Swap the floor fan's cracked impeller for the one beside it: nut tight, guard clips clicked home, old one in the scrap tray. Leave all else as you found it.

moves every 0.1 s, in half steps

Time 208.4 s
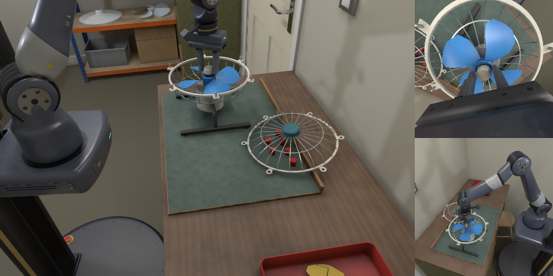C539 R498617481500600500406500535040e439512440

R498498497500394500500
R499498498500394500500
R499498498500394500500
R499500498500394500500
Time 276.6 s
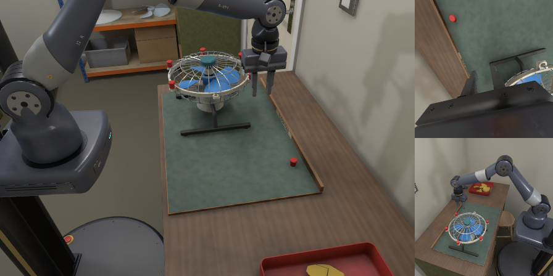C539 R536620443499600501401499486032e461525425

R543562425
R542564424
R542562424
R542562424
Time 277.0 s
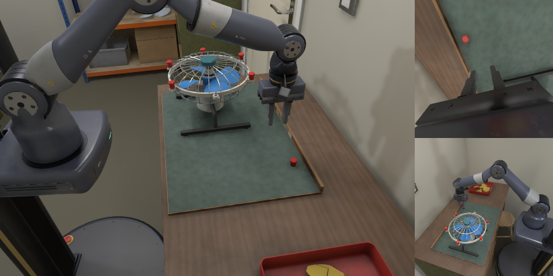C539 R546634427499600501401499486032e470536418

R540560427
R535554435
R527540450
R516526468497500499500
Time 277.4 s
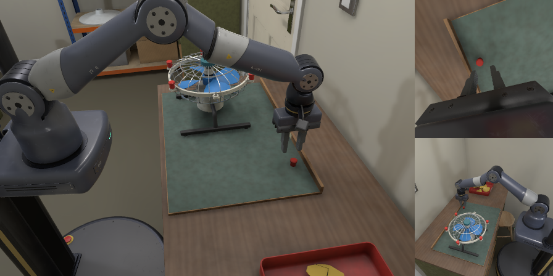C539 R553645413499600501401499486032e478548411

R509514483
R502504495
hold
hold
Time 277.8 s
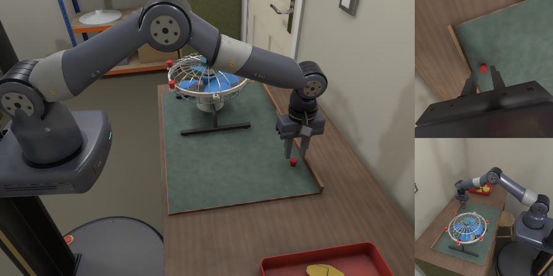C539 R555647411499600500401499486032e479550410

hold
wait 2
R499498503
hold
hold
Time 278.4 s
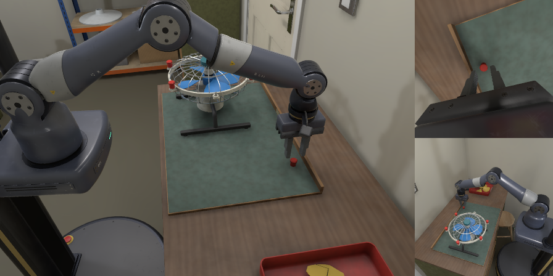C539 R555647412500600500401499486032e479550410

hold
R499508498
R499518498
R499526498
